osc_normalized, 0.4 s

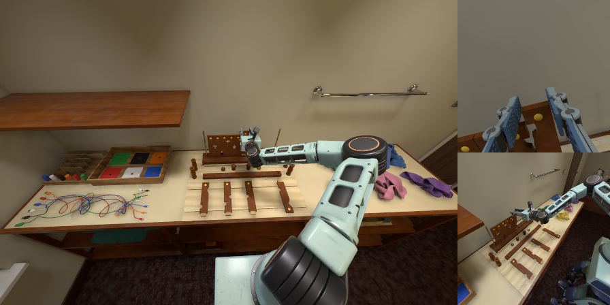R 720 -2 272, 98 0 -22, -1 -100 0, 40. Base. Camera 1 131 814, 71 -3 -70, -4 -100 0

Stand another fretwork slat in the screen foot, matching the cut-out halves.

[-0.001, -0.005, -0.006, 0.000, 0.000, 0.000, 0.55, 0.000, 0.000, 0.000]
